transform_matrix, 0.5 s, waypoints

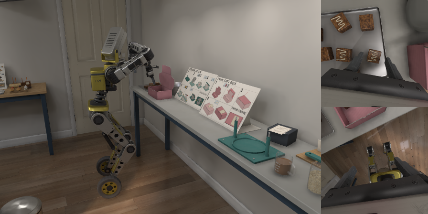R 240 37 256, 0 0 -100, 0 -100 0, 110. L 479 314 75, 32 -7 -94, -21 -98 0, 63. Base. Camera -87 -2154 632, 23 92 -31, 97 -25 -1
right matrix: 1.000 -0.001 0.002 0.240 -0.001 -1.000 0.000 0.037 0.002 0.000 -1.000 0.256; gripper: 0.110
left matrix: 0.923 -0.214 0.319 0.479 -0.201 -0.977 -0.072 0.314 0.327 0.002 -0.945 0.075; gripper: 0.063
base: 0.000 0.000 0.000

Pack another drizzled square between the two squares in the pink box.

right matrix: 1.000 0.000 0.002 0.240 0.000 -1.000 0.000 0.037 0.002 0.000 -1.000 0.256
left matrix: 0.920 -0.230 0.317 0.480 -0.217 -0.973 -0.077 0.310 0.326 0.002 -0.945 0.027
